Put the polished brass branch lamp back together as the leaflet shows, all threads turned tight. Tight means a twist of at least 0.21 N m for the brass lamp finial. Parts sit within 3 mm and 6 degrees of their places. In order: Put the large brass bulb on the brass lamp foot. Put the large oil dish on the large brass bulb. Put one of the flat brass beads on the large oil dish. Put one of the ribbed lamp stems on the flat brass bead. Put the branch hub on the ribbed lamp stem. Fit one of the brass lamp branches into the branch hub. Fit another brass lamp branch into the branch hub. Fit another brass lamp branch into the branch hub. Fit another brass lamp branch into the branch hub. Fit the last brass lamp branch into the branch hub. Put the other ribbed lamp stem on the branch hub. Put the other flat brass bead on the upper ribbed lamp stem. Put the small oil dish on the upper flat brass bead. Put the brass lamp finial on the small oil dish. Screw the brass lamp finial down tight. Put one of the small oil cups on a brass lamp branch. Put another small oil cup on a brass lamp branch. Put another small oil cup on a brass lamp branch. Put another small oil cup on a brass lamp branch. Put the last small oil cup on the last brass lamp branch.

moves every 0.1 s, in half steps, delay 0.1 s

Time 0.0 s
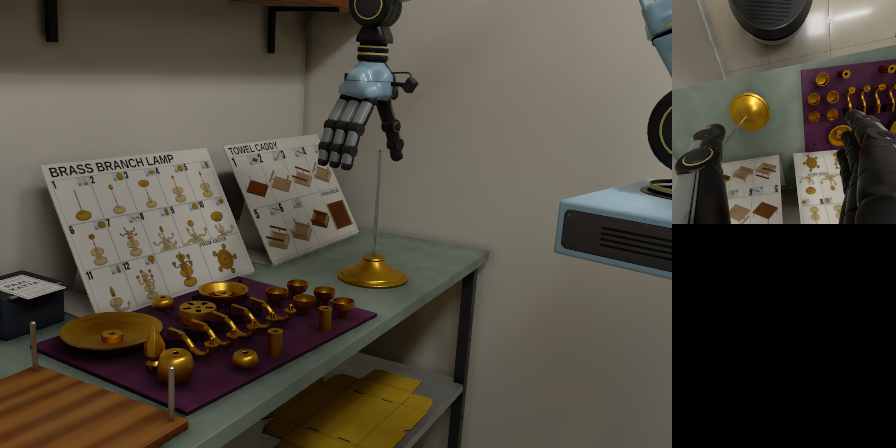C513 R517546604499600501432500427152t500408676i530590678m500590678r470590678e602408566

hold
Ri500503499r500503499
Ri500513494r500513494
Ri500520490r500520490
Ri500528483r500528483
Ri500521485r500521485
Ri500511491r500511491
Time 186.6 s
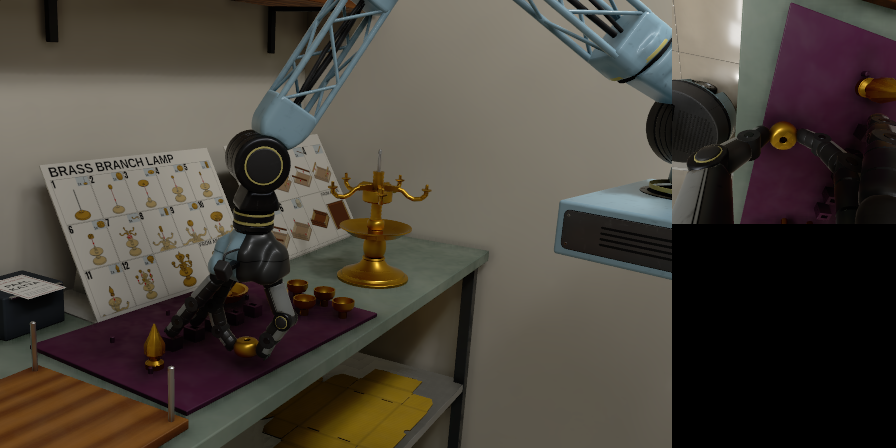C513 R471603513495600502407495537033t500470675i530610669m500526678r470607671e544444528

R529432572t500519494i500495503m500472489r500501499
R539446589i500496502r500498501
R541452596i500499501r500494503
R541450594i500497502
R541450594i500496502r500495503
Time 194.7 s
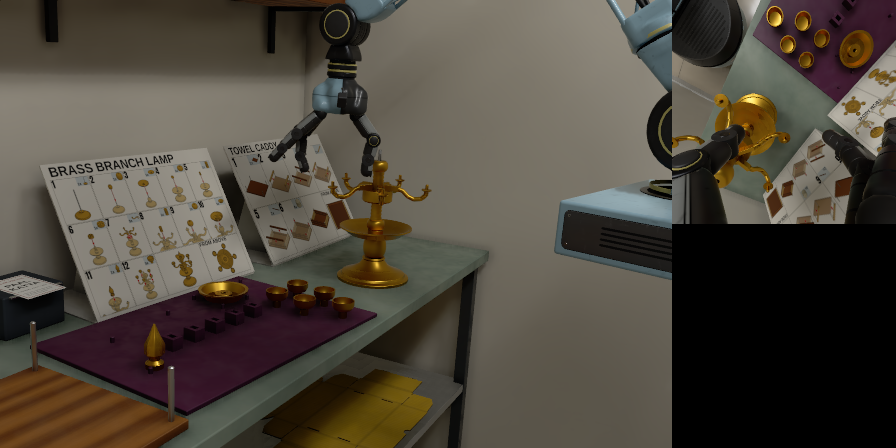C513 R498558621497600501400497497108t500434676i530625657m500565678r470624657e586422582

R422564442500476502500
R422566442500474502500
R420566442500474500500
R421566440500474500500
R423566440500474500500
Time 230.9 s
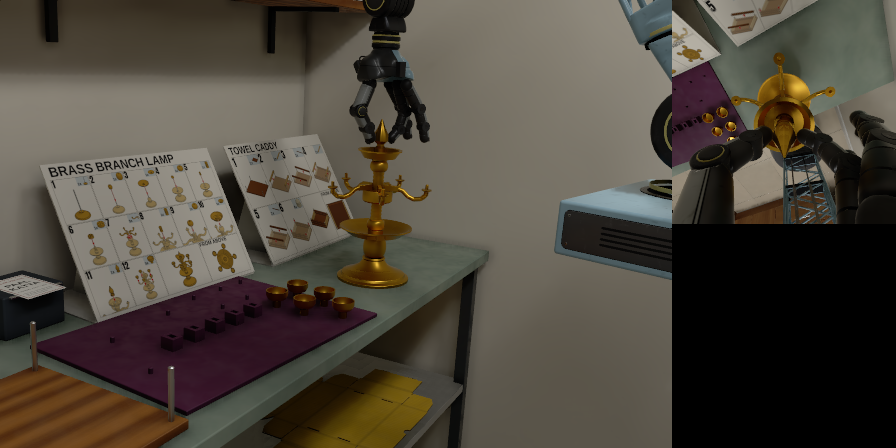C513 R526539641500600501575500566033t500472675i530594676m500529677r470595676e596411570

R502500500500404500500t500498501i500515492r500515492e523500525
R502500500498404500500t500498501i500520489m500500501r500517491
R502500500498404502500i500520488r500516490
R502500498498404502500t500499501i500516489r500515489
R502500498500404502500t500499501i500511492r500513490
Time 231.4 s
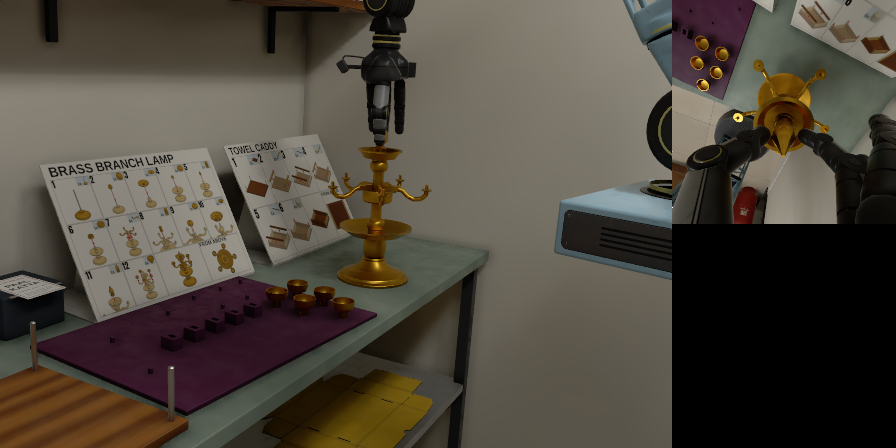C513 R526539641500600500499500600037t500469675i530618663m500529678r470615665e601411575

R502498500500406500500
R500500500500406500500i500503497
R500500500498404500500
R502500500498404500500i500503497r500501499
R502500500500404502500i500504496
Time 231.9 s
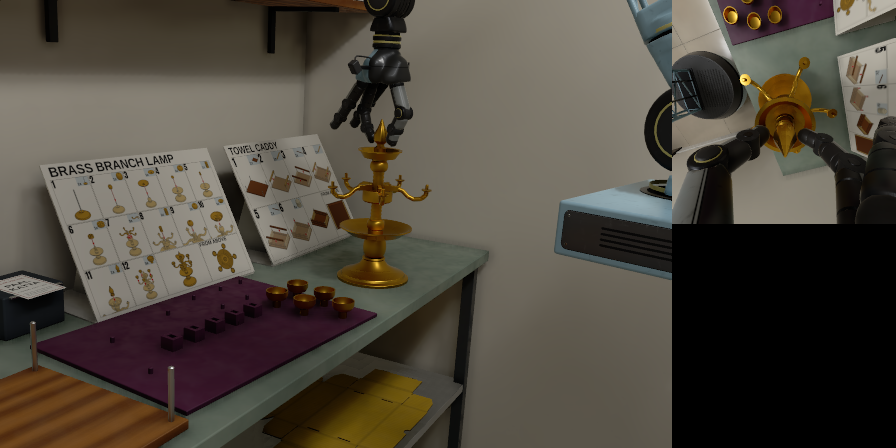C513 R526539641500600500424500565037t500468676i530622660m500529678r470624658e606412580

R500500498500404502500
R500498500500404500500
R500498502500404500500
R500500502498406500500
R500500500498406500500e522510533
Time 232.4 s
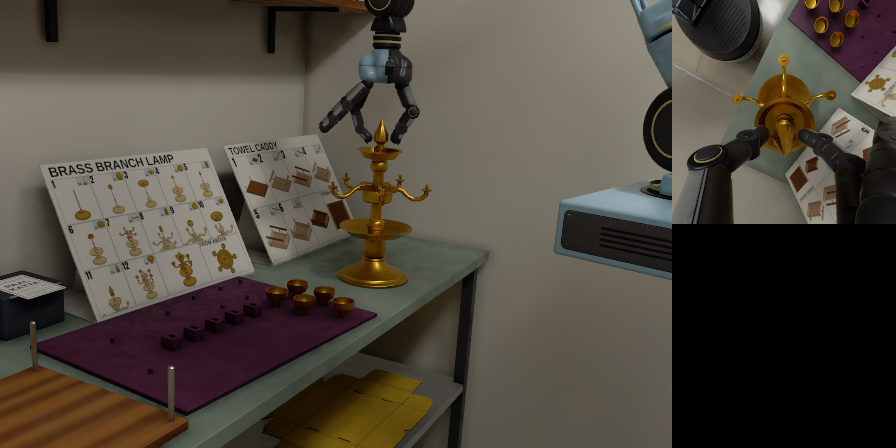C513 R526539641500600500401500486037t500468676i530622659m500529678r470624657e610413585

R500500502498404500500
R500500502500404502500
R498500500500404502500
R498500500500404500500
R498500502500404500500
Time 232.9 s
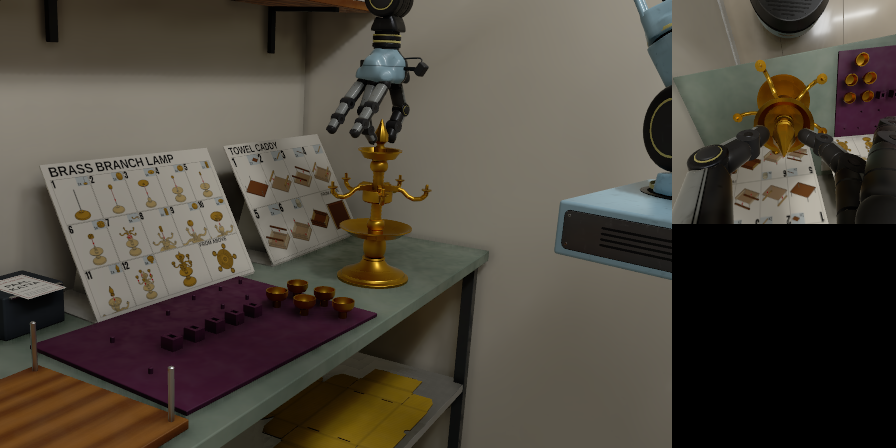C513 R526539641500600500446500416037t500469676i530622659m500529678r470624657e615416593

R500500502498404500500
R500500500498402502500
R500500502500406502500
R500500500500416500500
R500500498500436500500
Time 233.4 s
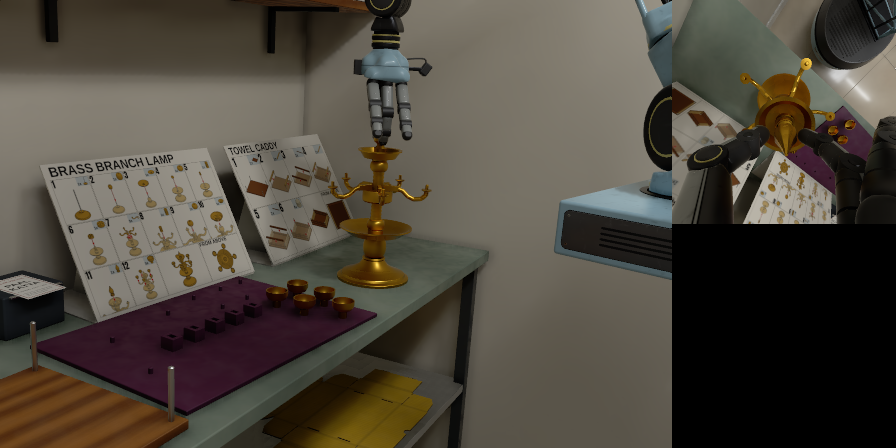C513 R526539641500600500526500403037t500469676i530622659m500529678r470624657e621419600

R498500500500466500500
hold
hold
hold
Rt500502500i500503497m500499500
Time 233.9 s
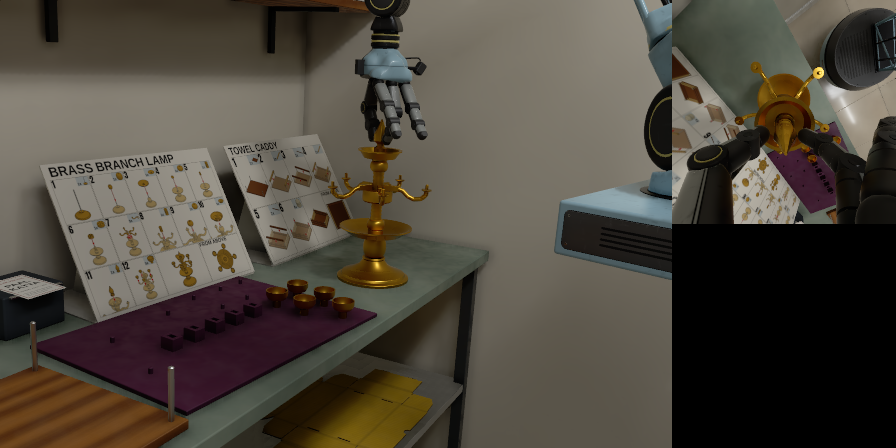C513 R526539641500600500540500408037t500469676i530622659m500529678r470624657e622420601

R500502500500506500500t500505500m500495500
R500502500500528500500t500508500m500492500
R502502500500554500500t500510500m500490500
R500500500500578500500t500502499i500503497m500497499
R500500500500594500500t500508497i500501499m500485494r500496504
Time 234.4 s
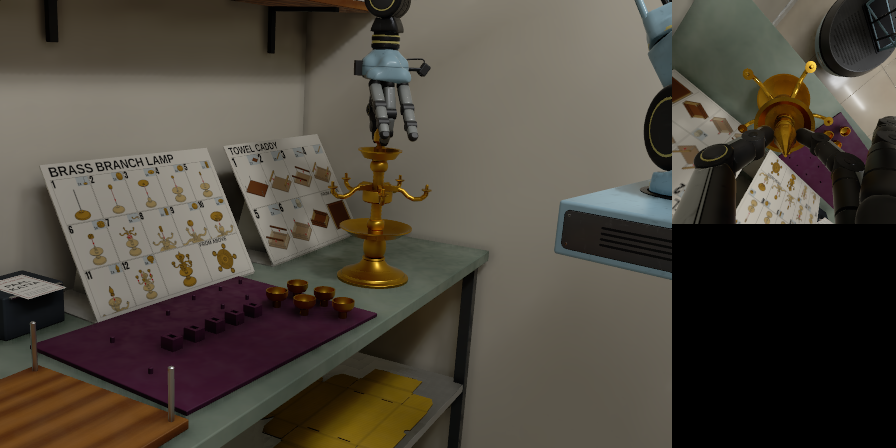C513 R526539641500600500508500400026t500475676i530621660m500525679r470624657e619418598

R500500498500600500500t500517492i500498502m500471486r500493506e481486472
R502498498500598498500t500523490i500495504m500463482r500493506
R502498500500596498500t500523490i500493505m500465483r500492506
R502498498500596498500t500524490i500492506m500463482r500492506
R502498498502596500500i500492505r500492506
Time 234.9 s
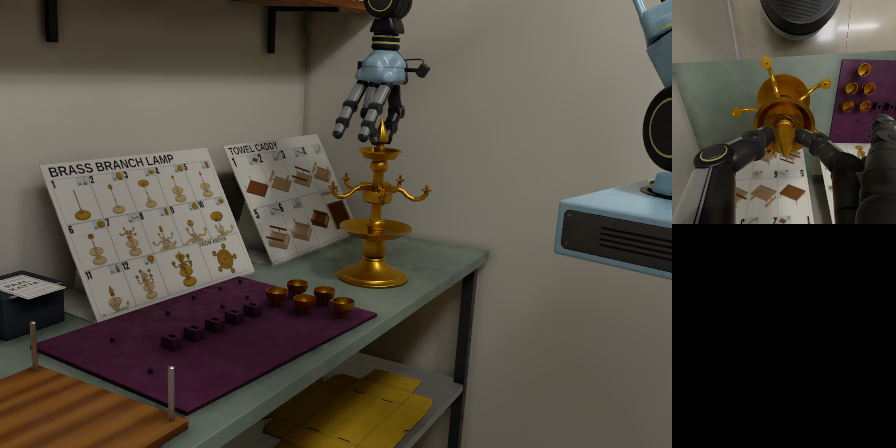C513 R526539641500600499429500430023t500476675i530613667m500523677r470614665e614415591

R502498498502596500500i500492505r500492505
R502498496502596498500r500492505
R502498496500596498500i500493504r500493504
R502498496500596498500r500492504
R502498496500596500500
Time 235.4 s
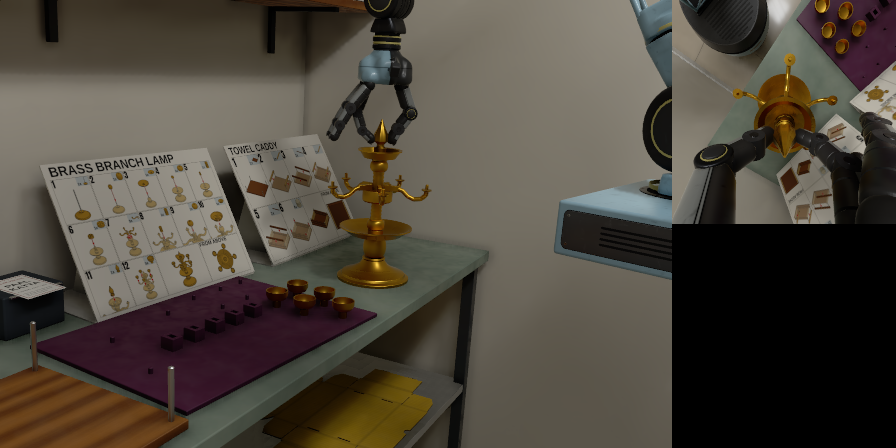C513 R526539641500600500400500508023t500477675i530602673m500523677r470603673e609413584

R502498498500596498500i500496502r500494503
R502498498500596498500r500494502
R500498498500596498500
R500498498500596498500i500498501
R500498498500596498500e486498484
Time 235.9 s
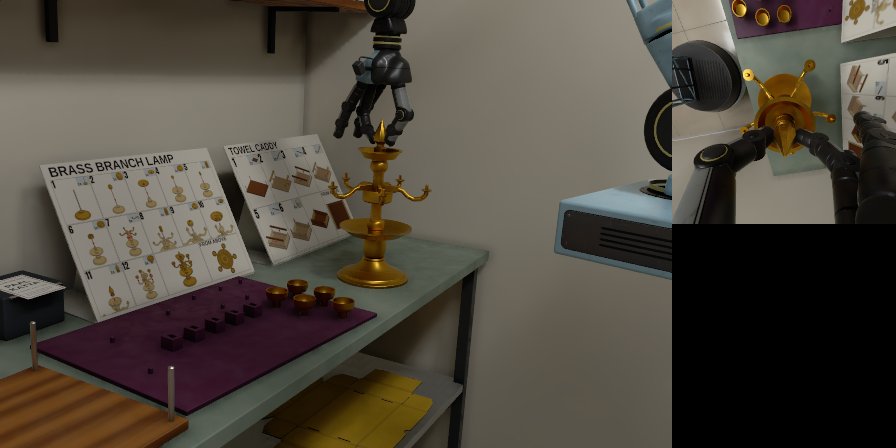C513 R526539641500600500441500581023t500477675i530598675m500523677r470594676e604412578

R500498500500596498500
R500498500500594500500
R500498500500592500500
R500498500500592498500
R498498500500592498500
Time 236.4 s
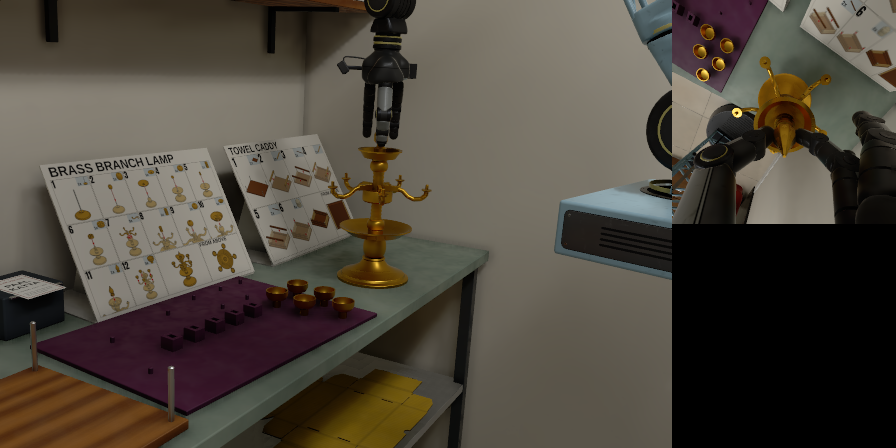C513 R526539641500600500520500598023t500476675i530598676m500523677r470594676e600411574

R498498502500592498500
R500498502500594500500
R498498502500594500500
R498498502500596500500
R498498502500596498500
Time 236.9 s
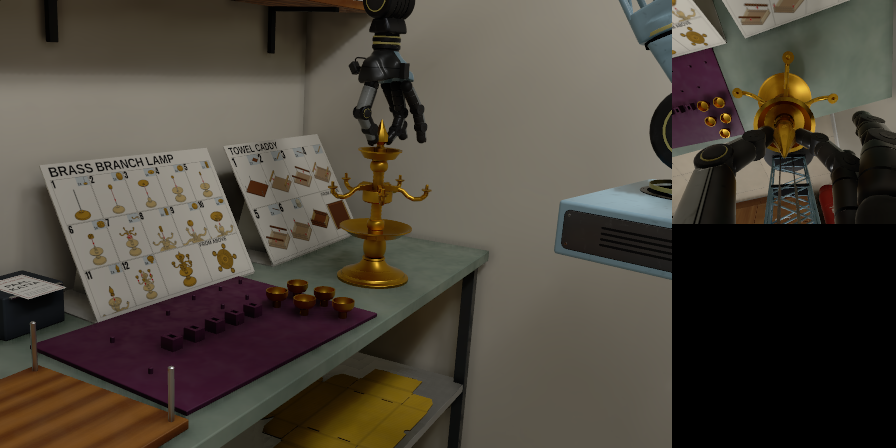C513 R526540641500600500586500551023t500476675i530598676m500523677r470594676e595412569

R498498502500596498500
R498498502502594498500
R500498502502584500500e488502486
R498498502500566500500
R500498502500538500500
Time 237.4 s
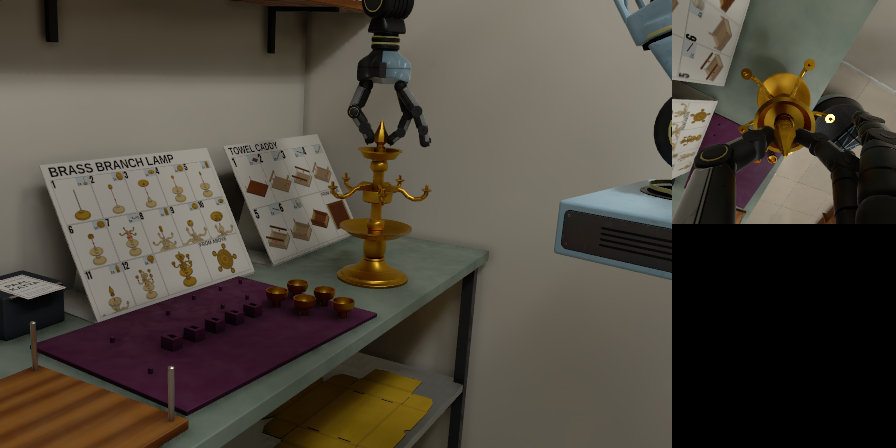C513 R526540641500600500597500478023t500477675i530598676m500523677r470594676e591412565

hold
R500498502500502500500
hold
hold
Rt500512495m500480493
R500500502500494500500t500499500m500499500
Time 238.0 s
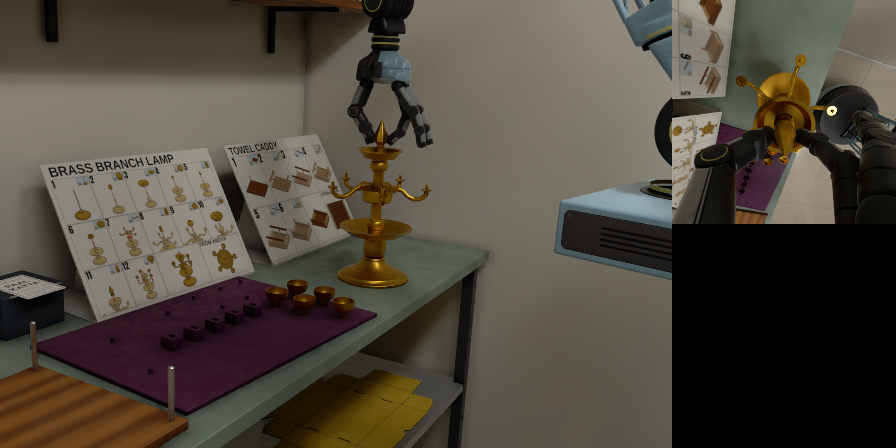C513 R526540641500600500596500471023t500477675i530598676m500523678r470594676e590413565

R500498500500472500500m500501500
R500498500500446500500
R502498500500422502500t500499500
R502498498500408502500t500499500i500502499m500500499r500502499
R502498498500404502500t500494500i500505497m500504500r500506498
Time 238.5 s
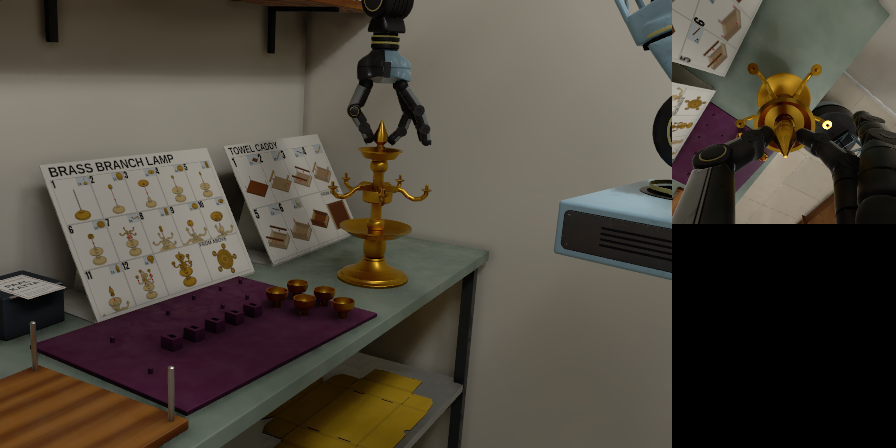C513 R526539641500600500598500521028t500474676i530598675m500526678r470594676e593412567

R500500498500404500500t500493500i500515491m500505500r500517491
R502500500500404500500i500516490m500503500r500520489
R502500500498404500500t500498500i500516489m500501500r500519488
R502500500498404502500i500513490r500513490
R500500500498404502500i500510492r500508493
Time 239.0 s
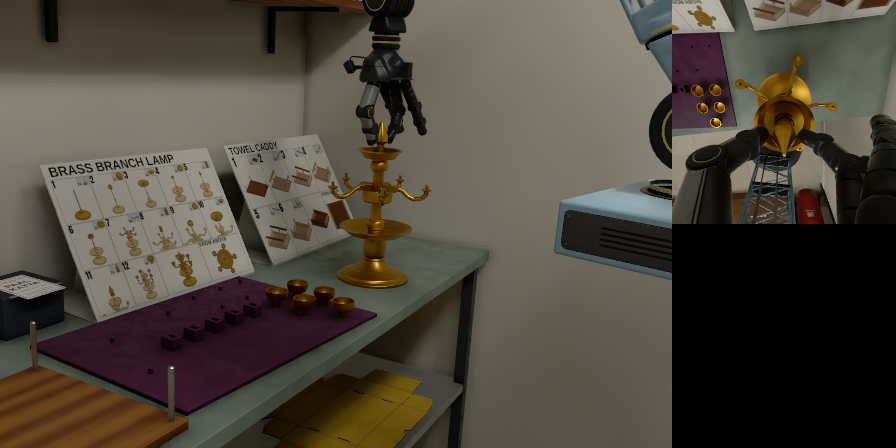C513 R526539641500600500549500587038t500468676i530618662m500529678r470619662e598411571

R502500500500404502500r500505495
R502500498500404502500e523500523
R502500498500404500500
R502500500500406500500i500501499r500501499
R500500500498406500500
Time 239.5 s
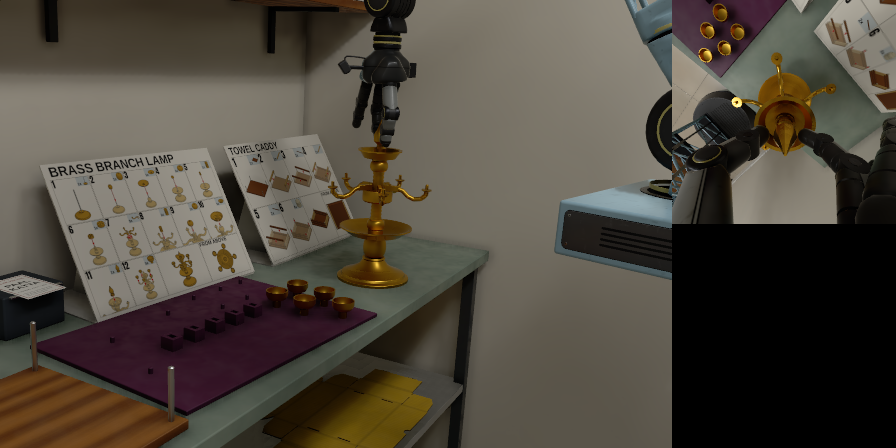C513 R526539641500600501466499594038t500468676i530624657m500529678r470624657e603411576

R502500500498404500500r500501500
R502500500500404502500
R502500500500404502500
R500498498500404502500
R500500500498404500500
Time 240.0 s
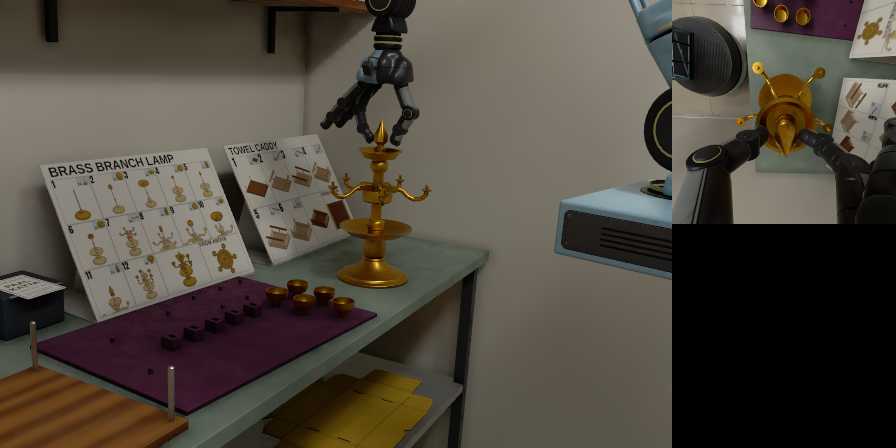C513 R527539641499600500407499536038t500468676i530625657m500529678r470625657e607412581

R500500502498404500500
R500500502500406500500e520508531
R500500502500406500500
R500500500500404500500
R498498502498404502500
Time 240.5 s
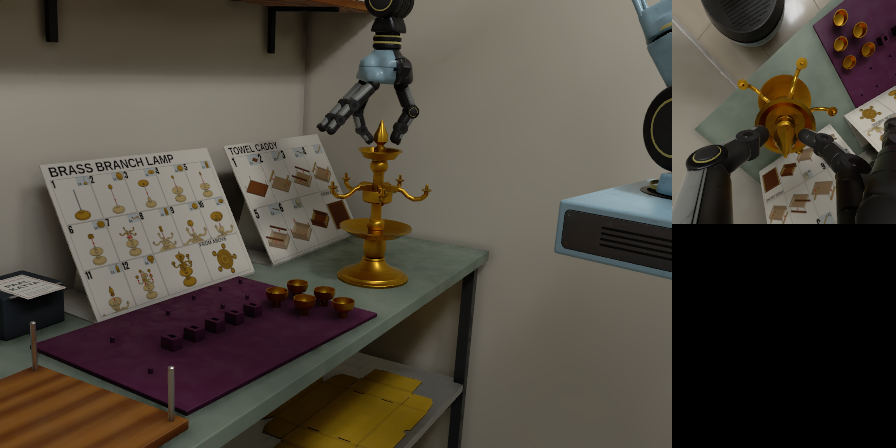C513 R527539641500600500412500453038t500468676i530625657m500529678r470625657e612414588

R498498502498404502500
R500500502500404502500
R500502500500404500500
R498500500500404500500
R498498502500402500500
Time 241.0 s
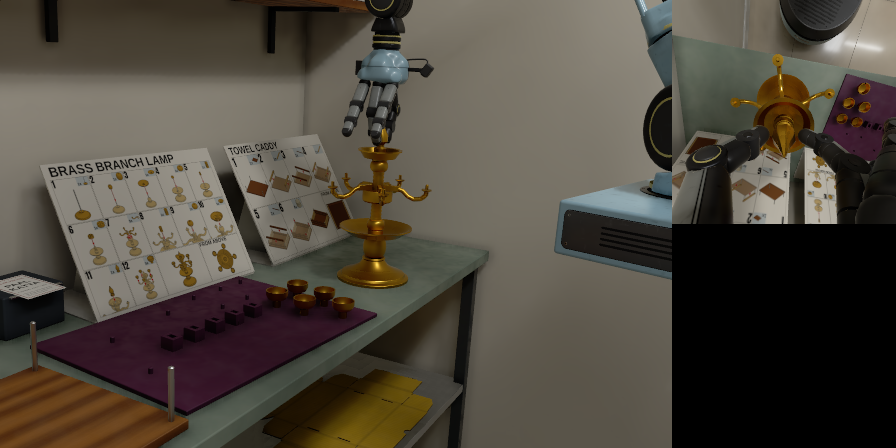C513 R526539641500600500478500403038t500468676i530625657m500529678r470625657e617417595

R500500502500406500500
R500500500500416500500
R500500500498436500500
R498500500498466500500
hold
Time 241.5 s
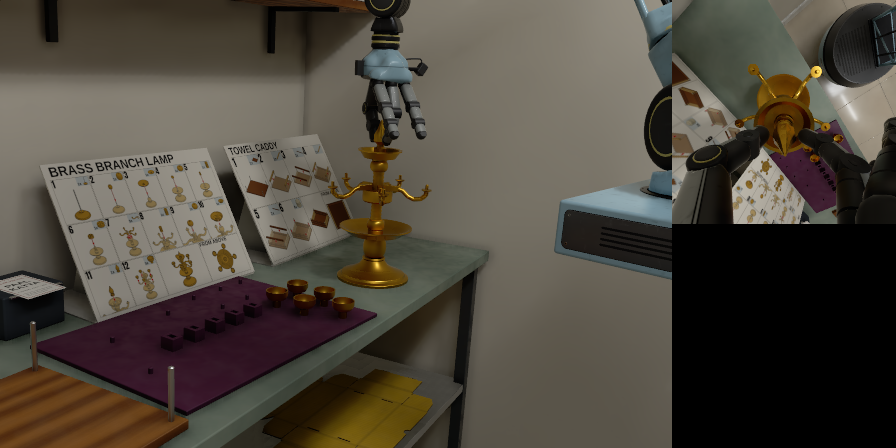C513 R526539642501600500540499408038t500468676i530625657m500529678r470625657e621420602

R500500498
hold
hold
hold
R500502500t500502500m500498500
R502502500500504502500t500506500m500494500
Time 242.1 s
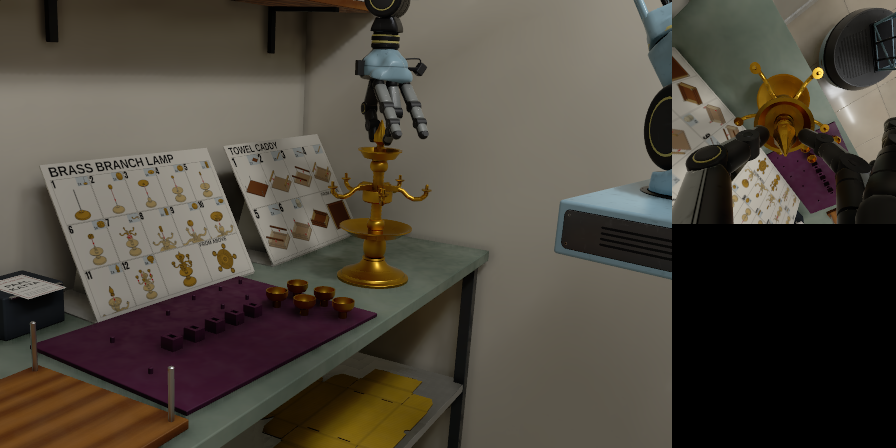C513 R526539641501600500540499408038t500468676i530625657m500529678r470625657e621420602

R502502500500528502500t500509500m500491500
R502500498502554500500t500511500m500489500
R500500498502578498500t500501500m500497499
R498500498500592498500t500508496i500495504m500484493r500497502e481488473
R500500500500492500500t500518492i500493506m500471486r500494506
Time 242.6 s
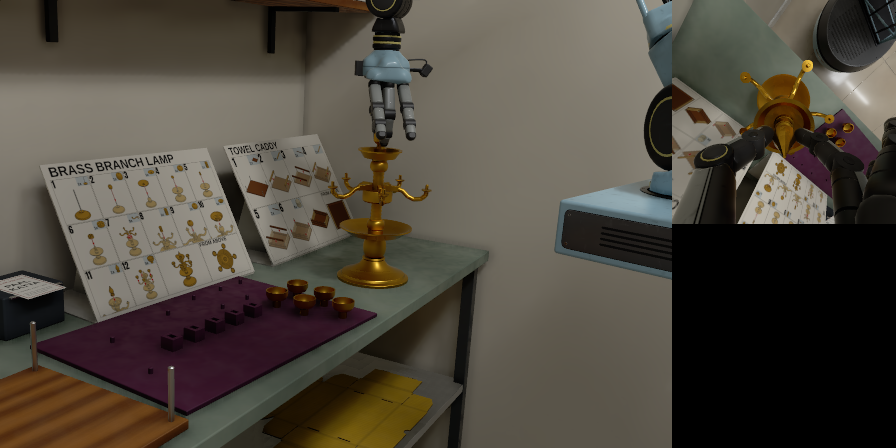C513 R526539641500600500499500400026t500474676i530624657m500524678r470625657e618417597

Rt500523489i500493506m500465482r500493506
Ri500492506m500466484r500492506
Rt500524490i500492506m500464483r500492506
Ri500492506r500492506
Ri500492505r500492505
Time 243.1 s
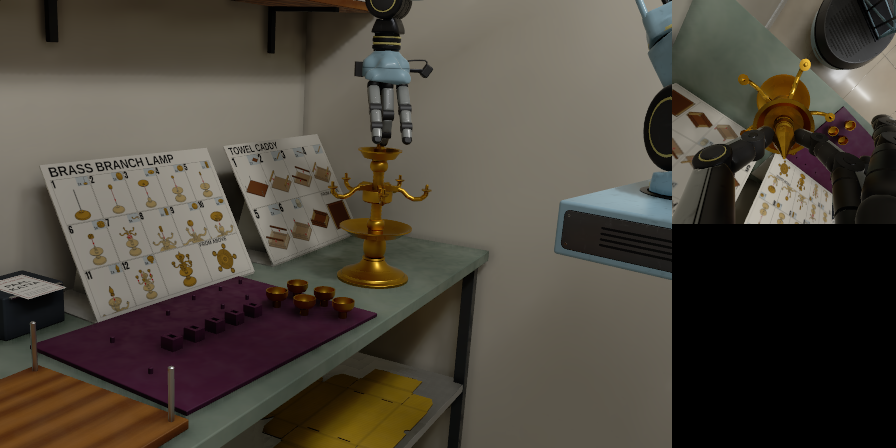C513 R526540641500600500511500401023t500476675i530613666m500522677r470613666e620418599

R500496500500512500500i500492505r500492505
R500496500500524500500i500492505r500492505
R500496500502524500500i500492505r500492504
R500496500502514500500
R500496500500506500500
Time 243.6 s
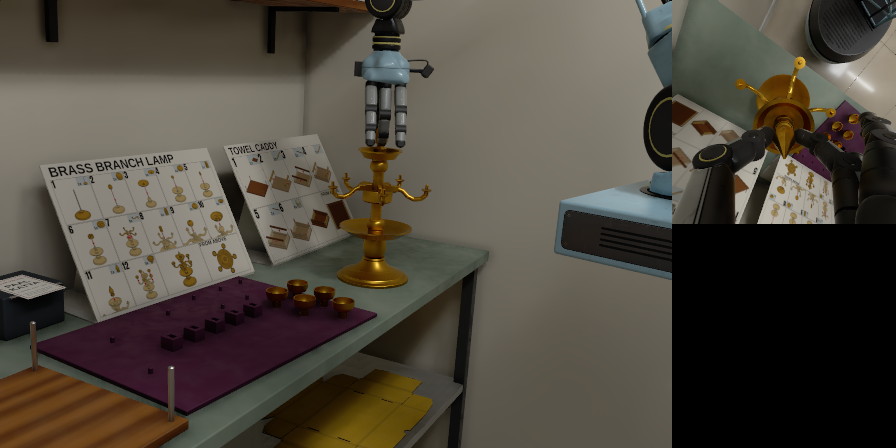C513 R526540641500600500498500400023t500476675i530601674m500522677r470601674e619418597

Ri500499500r500495502
hold
hold
Ri500498501
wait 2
R500494500
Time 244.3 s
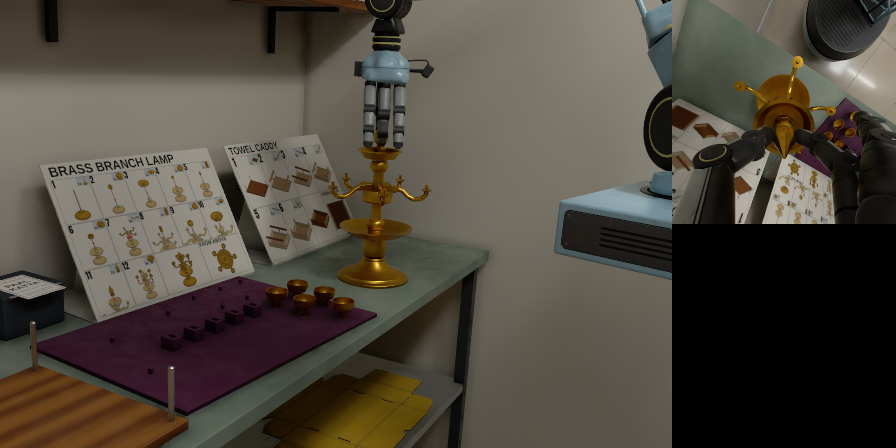C513 R526540641500600500497500400023t500476675i530597676m500522677r470595676e619418597

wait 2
R500496500t500515495i500499500m500477491
R500496500502496500500t500503499i500499500m500496499
R500494500502476500500t500499500i500501500m500501500
R500492502500454502500i500501500
R498494502500440502500t500500499
R500496502500440500500t500499499m500500499
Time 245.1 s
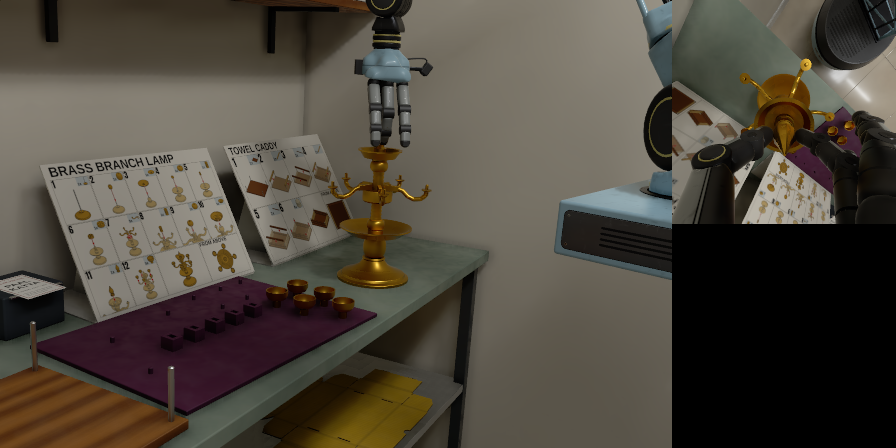C513 R526538641500600500523500403028t500474675i530597676m500526678r470595676e621418599

R500498502500462500500t500496500m500502499
hold
R500500500500498500500t500498500
hold
Ri500503498r500504498
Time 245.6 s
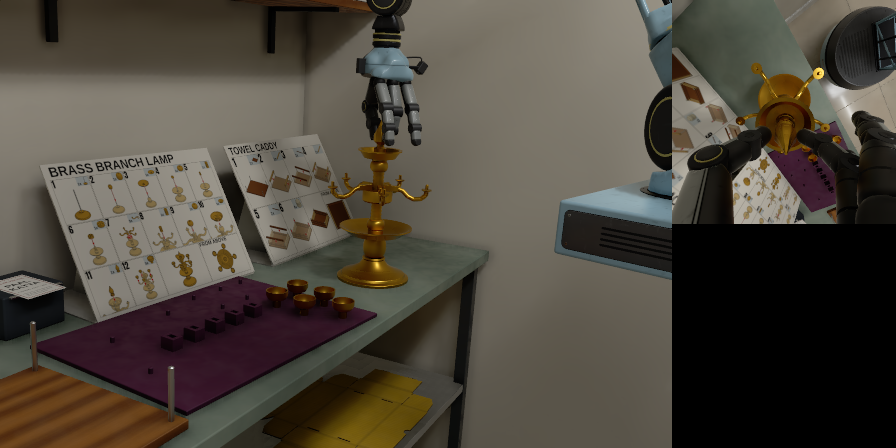C513 R526538642500600500540500408033t500471675i530597676m500527677r470595676e622419601

Rt500498501i500515491m500501501r500515492
Ri500520487m500502501r500520489
R502502500t500498501r500519488
R502504500i500514490r500515489
Rt500499500i500509493r500510492
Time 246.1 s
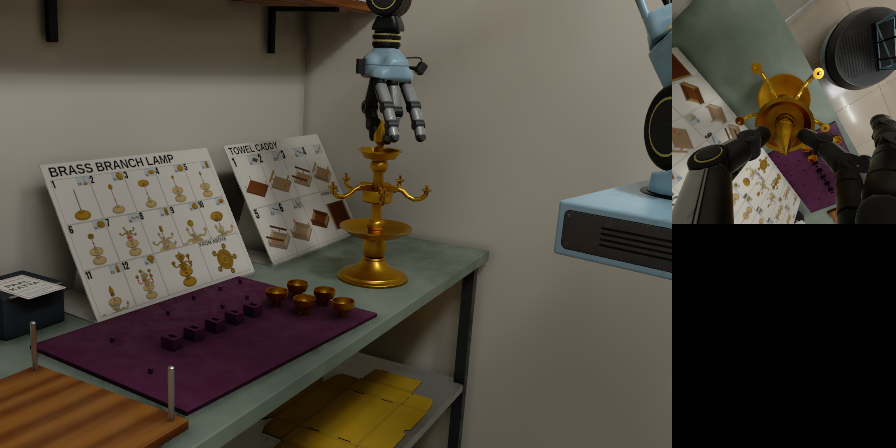C513 R526539642500600500540500408036t500470676i530618662m500529678r470618663e622420601

Rt500499500i500506495
Ri500502498r500503497
Ri500505496
Rt500503500i500504496m500497500
R498502498t500507500m500493500r500501499
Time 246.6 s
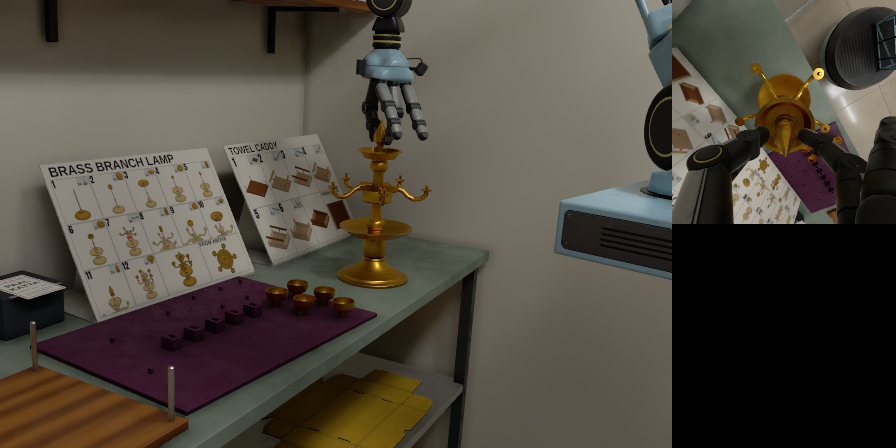C513 R526539642500600500540500408036t500469676i530624658m500529678r470624657e622420601

R498502498500514500500t500510500m500490500
R500502498500540500500t500511500m500489500
R500500500500568500500t500503498i500499501m500492497r500499502
R500500498500586500500t500511494i500495505m500478490r500495504
R500502498500594500500t500520490i500493506m500466482r500493506
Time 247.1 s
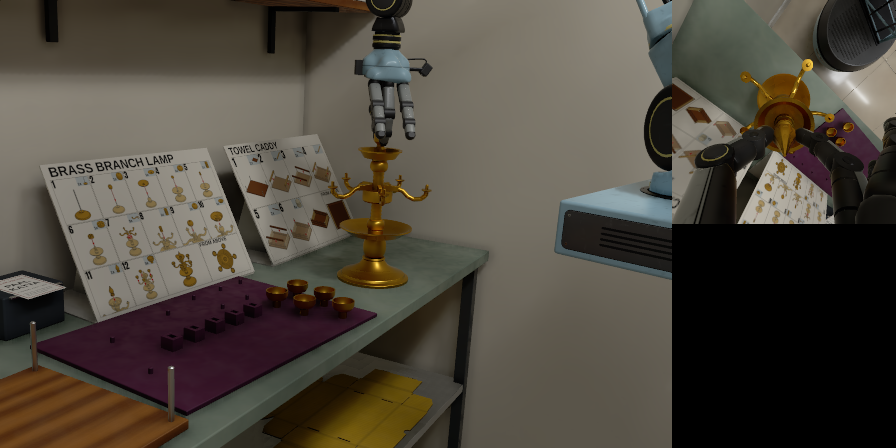C513 R526539641500600500499500400025t500475675i530623658m500523678r470623658e619417597

R500498500500596500500t500523490i500493506m500465482r500492506
R502498500500596498500t500524490i500492506m500464482r500492506
R502498500500596498500i500492506r500492506
R502498498502596498500i500492506r500492505
R502498498502596500500i500492505r500492505
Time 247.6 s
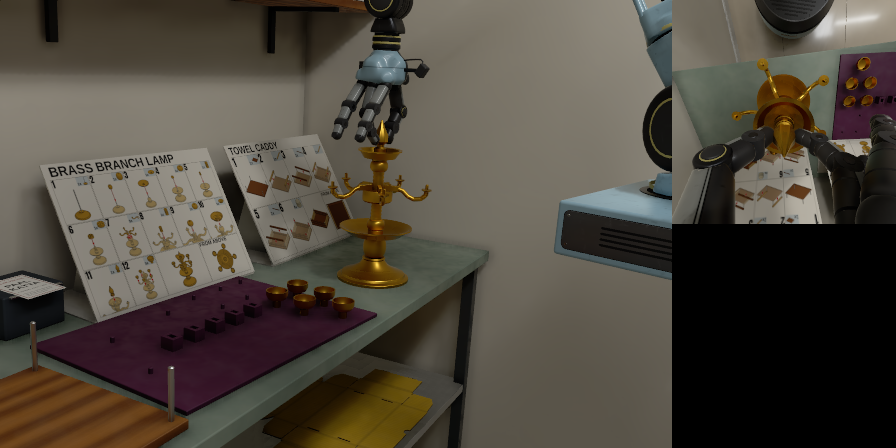C513 R526539641500600500424500435023t500476675i530611668m500522677r470611668e613414589

R502498498502596500500i500492505r500492505
R502498498500596498500r500492505
R502498498500596498500i500494503r500492504
R504498497500596498500r500492504
R504498497500596498500i500496502r500494503
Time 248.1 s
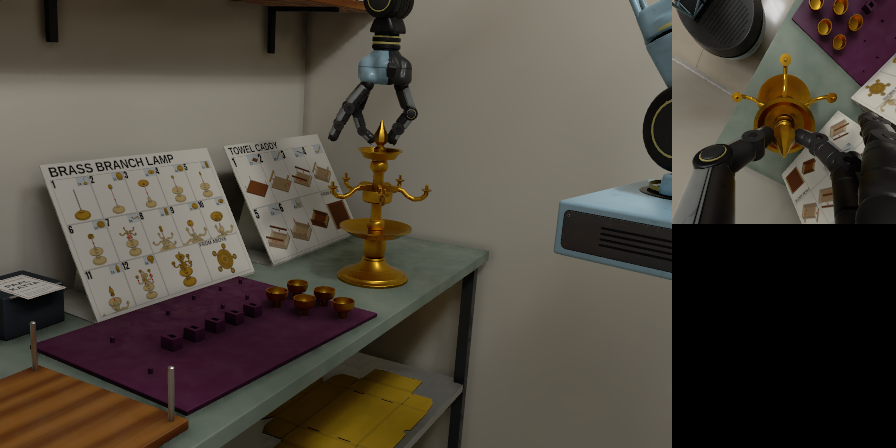C513 R526539641500600500401500515023t500476675i530601674m500522677r470598674e608412583

R502498498500596498500i500496502
R502498498500596498500
R502498498500598498500
R502498498500598498500i500497501
R502498498500596498500
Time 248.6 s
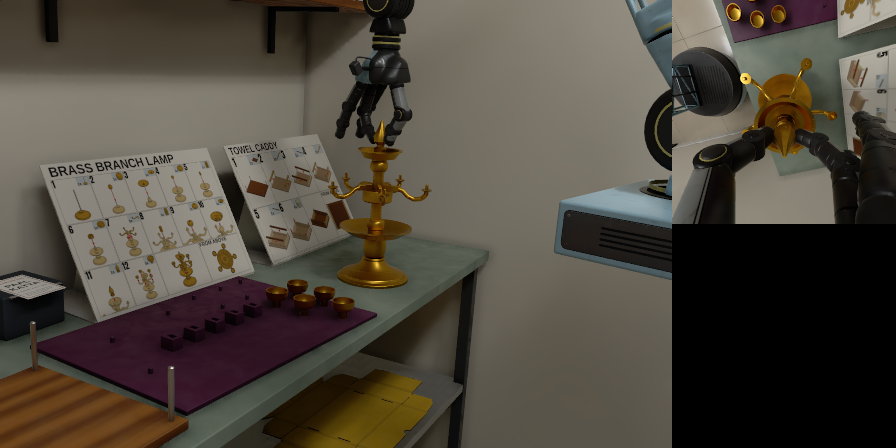C513 R526539641500600500447500585023t500476675i530597676m500523677r470595676e603412577

R502498498500596498500e488498486
R502498498500596498500
R502498498500596498500
R502498498500596500500
R502498498500596500500
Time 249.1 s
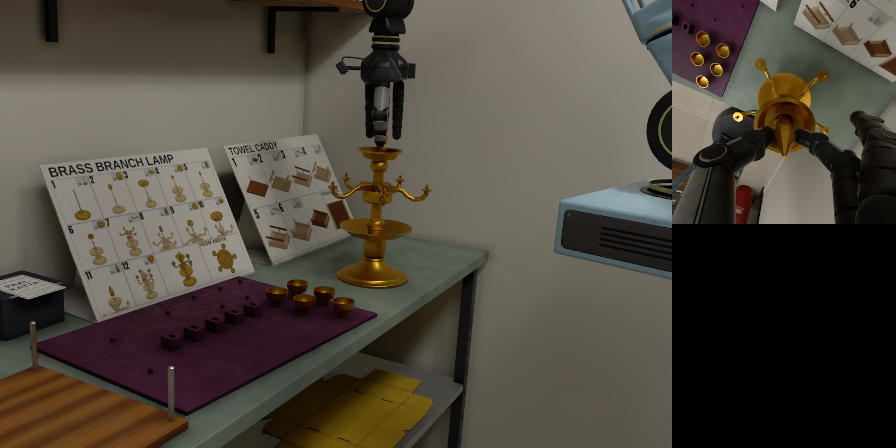C513 R526540641500600500529500596023t500476675i530595676m500523677r470595676e599411573

R502498498500596500500
R500498498498596498500
R500498498498596498500
R500498498500596498500
R500498498500598500500
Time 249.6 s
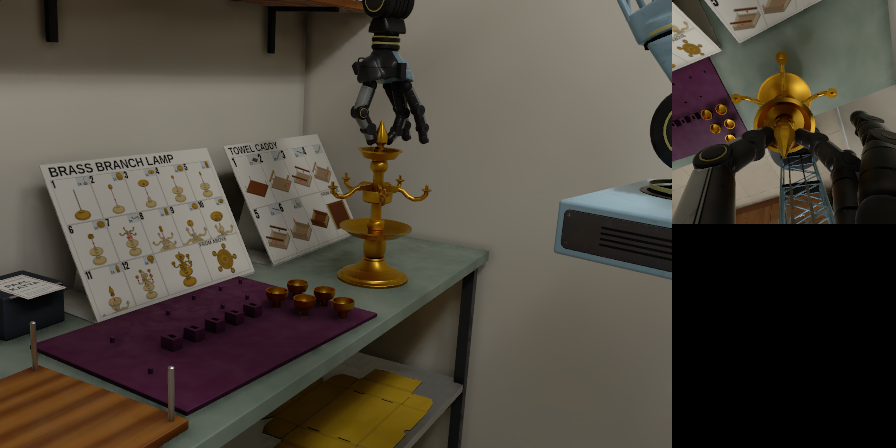C513 R526540641500600500591500541023t500476675i530595676m500522677r470595676e594412568

R500498498500596500500
R500498498500586500500
R498498498500574498500
R498498498500548498500
R498498498500520500500
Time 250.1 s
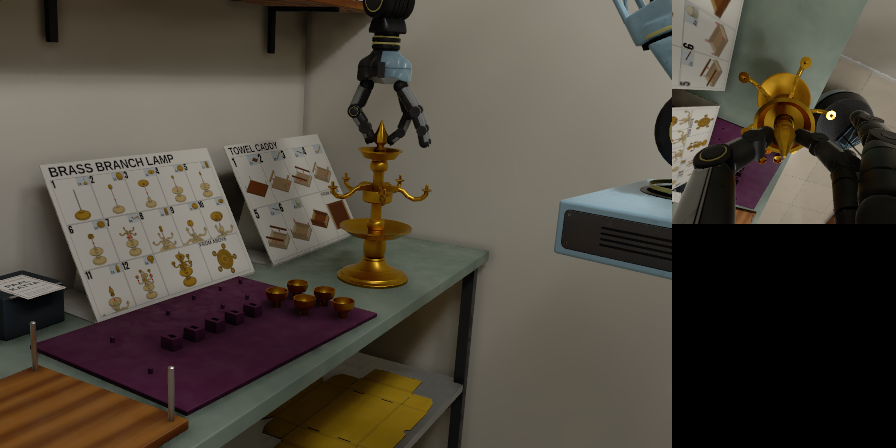C513 R526540641500600500596500473023t500476675i530595676m500523677r470595676e589413564

hold
hold
R498500498t500515494m500475490
R498500498500494500500t500504499m500494498
R500498498500472500500t500499500m500500501
R500498498500444500500m500501500
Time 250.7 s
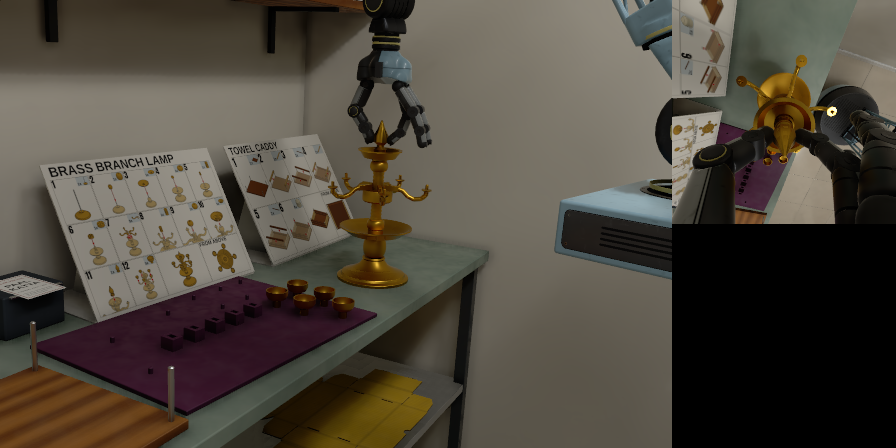C513 R526539641500600500597500477026t500475675i530595676m500524678r470595676e590412564

R500498498500420500500t500499500
R502498500500408502500t500499500m500500499
R502498502498404502500t500497499m500502499
R502498500498404500500t500496499m500503499e523498525
R500500500500404500500t500496500
